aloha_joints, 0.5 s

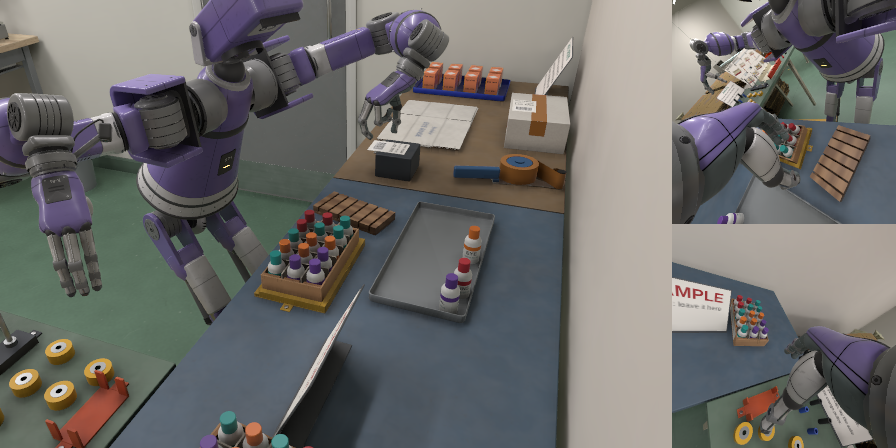R joints 125 112 -67 115 -100 86 -150, 330 -540 274, 0 0 -100, 86 -50 0, 96, tips 15 -12 123, 21 106 124, 4 106 125, -13 107 122. L joints 145 57 -102 103 142 -85 -74, 402 169 260, 1 -2 -100, 50 87 -1, 52, tips 15 -13 125, 24 -80 125, 7 -80 126, -10 -40 66. Torso joints 406. Base. Camera 1017 -839 741, -51 68 -53, 81 59 -2
[2.529, 1.000, -1.778, 1.803, 2.482, -1.489, -1.290, 0.54, 0.015, -0.013, 0.125, 0.024, -0.080, 0.125, 0.007, -0.080, 0.126, -0.010, -0.040, 0.066, 2.178, 1.951, -1.162, 1.999, -1.740, 1.508, -2.611, 1.00, 0.015, -0.012, 0.123, 0.021, 0.106, 0.124, 0.004, 0.106, 0.125, -0.013, 0.107, 0.122, 0.406, 0.000, 0.000, 0.000]

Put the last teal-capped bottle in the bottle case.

done
